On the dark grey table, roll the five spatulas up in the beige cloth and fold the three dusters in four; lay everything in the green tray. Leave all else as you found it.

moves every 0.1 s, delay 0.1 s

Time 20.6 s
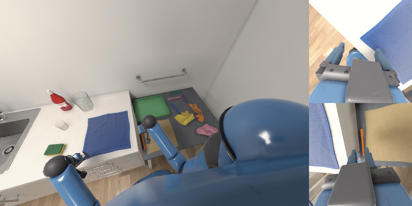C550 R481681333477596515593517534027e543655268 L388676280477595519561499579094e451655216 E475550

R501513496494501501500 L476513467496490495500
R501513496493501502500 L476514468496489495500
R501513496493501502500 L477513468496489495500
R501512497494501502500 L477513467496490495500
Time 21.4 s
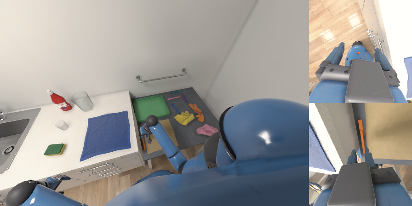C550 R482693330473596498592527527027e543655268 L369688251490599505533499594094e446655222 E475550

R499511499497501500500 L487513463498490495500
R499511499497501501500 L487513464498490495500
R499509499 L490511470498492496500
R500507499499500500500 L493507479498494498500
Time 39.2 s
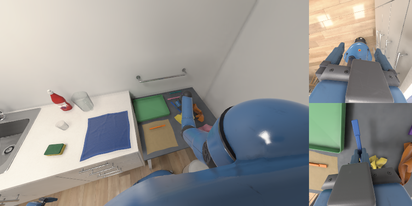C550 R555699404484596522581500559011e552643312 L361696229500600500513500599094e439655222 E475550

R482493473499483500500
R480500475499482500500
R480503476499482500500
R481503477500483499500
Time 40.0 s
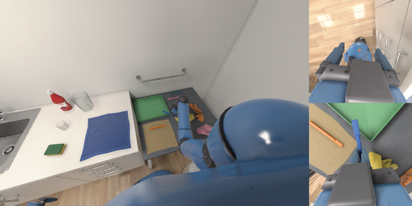C550 R538697382477597511540499592011e547650296 L361696229500600500513500599094e439655222 E475550

R481503476500483499500
R481503476499483500500
R480505477499483500500
R479508477499483500500
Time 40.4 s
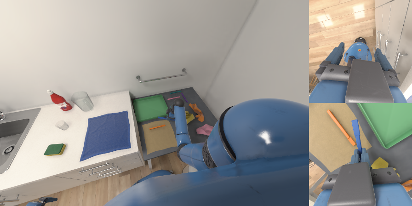C550 R530698371476597504515499599011e545652289 L361696229500600500513500599094e439655222 E475550

R476515478500483500500
R473521478500483500500
R472524478500483500500
R474525480500485500500
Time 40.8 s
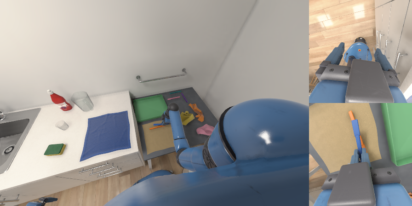C550 R519704361476597498489500599011e543654283 L361696229500600500513500599094e439655222 E475550

R485523488500491500500
R496520496
R500512500
hold
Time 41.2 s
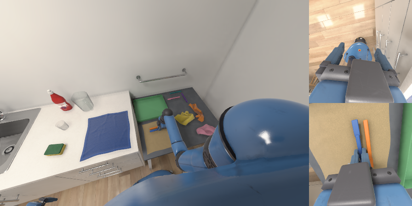C550 R512715355477597494474500597011e542654281 L361696229500600500513500599094e439655222 E475550

R500500500
hold
R500500500500500500507
hold
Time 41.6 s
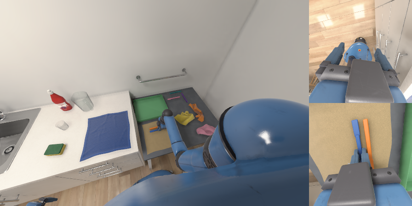C550 R512716355477597494475500597011e542654281 L361696229500600500513500599094e439655222 E475550

hold
hold
hold
hold
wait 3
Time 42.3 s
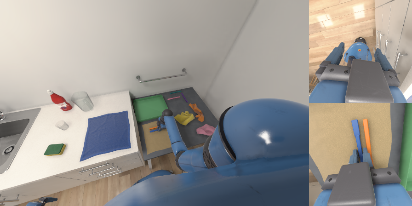C550 R512716356477597494475500597018e542654281 L361696229500600500513500599094e439655222 E475550

hold
R501490500
R503481501
R508477505500504501500
R512477510500508502500
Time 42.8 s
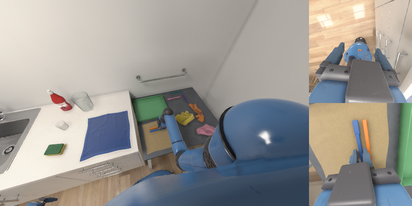C550 R513710356477597494475500597018e542654281 L361696229500600500513500599094e439655222 E475550

R516481514500511502500
R520487517500514503500
R521489518500516503500
R521489519500516503500
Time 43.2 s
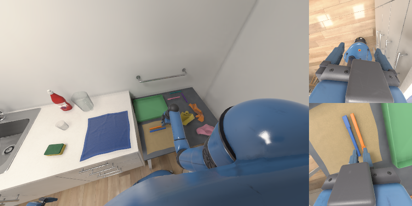C550 R521703363472596499494499600018e543654283 L361696229500600500513500599094e439655222 E475550

R521490518500515502500
R521490518501515502500
R521489518501516502500
R521489518500516503500
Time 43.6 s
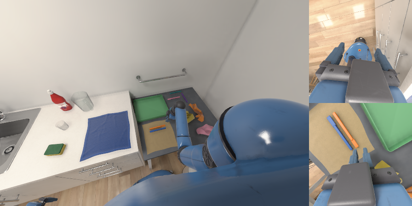C550 R530698371469595507518499598018e545653287 L361696229500600500513500599094e439655222 E475550

R521489519500515503500
R522489519501515502500
R522490519501516502500
R522490519501516503500
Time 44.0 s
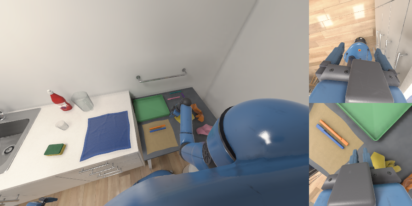C550 R539694379468593515541499591018e548652291 L361696229500600500513500599094e439655222 E475550

R523493522501515503500
R526496526502515502500
R528499528503515502500
R528501529504516502500
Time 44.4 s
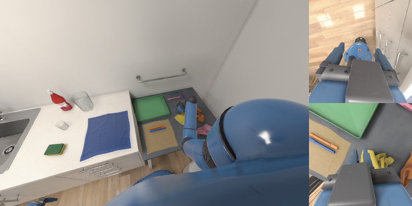C550 R550691390469592525561500579018e551650297 L361696229500600500513500599094e439655222 E475550

R528501530504516502500
R529500529503515502500
R529500530503515502500
R529500530504515502500
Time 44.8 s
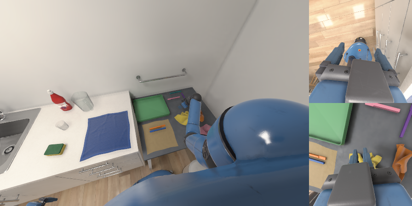C550 R563692403473589536578499562018e556646304 L361696229500600500513500599094e439655222 E475550

R529500529504515502500
R529501529503516502500
R529501529503516502500
R528500528504515502500
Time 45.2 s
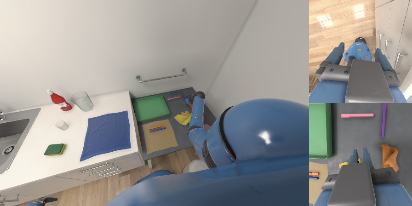C550 R576692416479586546591500542018e561641312 L361696229500600500513500599094e439655222 E475550

R523500523503512501500
R516500516502509501500
R508499508
hold
